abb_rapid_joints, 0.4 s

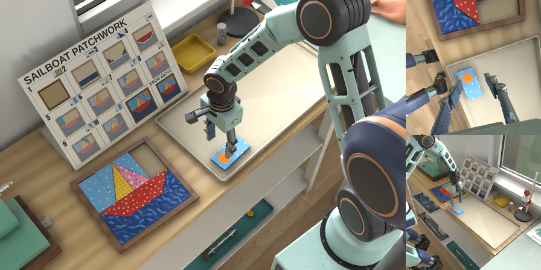R joints 13 36 19 117 -23 30 -71, 458 24 69, 1 -1 -100, 100 6 1, 64. Torso joints 346. Base. Camera -101 482 1177, 45 -33 -83, -59 -80 -1
MoveAbsJ [12.6,35.6,19.1,117.4,-23.0,30.2,-70.5], vmax, fine, tool0;
g_MoveTo 64.3;
Set_torso [346.0];
Set_base [0.0,0.0,0.0];

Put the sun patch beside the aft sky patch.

MoveAbsJ [17.3,35.4,20.0,120.2,-25.8,28.1,-78.3], vmax, fine, tool0;
Set_base [-0.1,0.0,0.0];
